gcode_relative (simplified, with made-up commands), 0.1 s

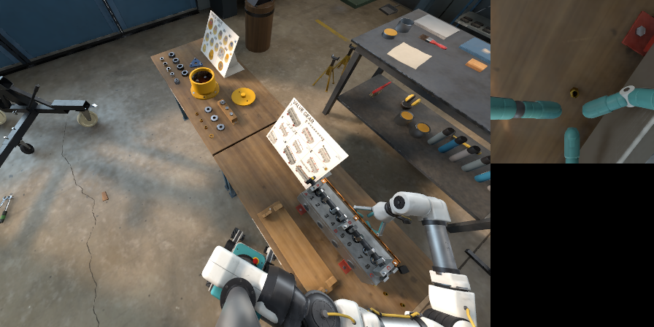R 495 -414 75, -1 0 -100, -86 51 1, 23, tips 0 -18 166, 16 9 166, -15 8 167. Base. Camera 96 18 1007, 39 21 -90, 46 -89 -1

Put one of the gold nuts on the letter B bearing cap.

G91 G1 X0.0 Y-0.3 Z-8.0 A0.0 B-0.2 C-0.1 S25.2
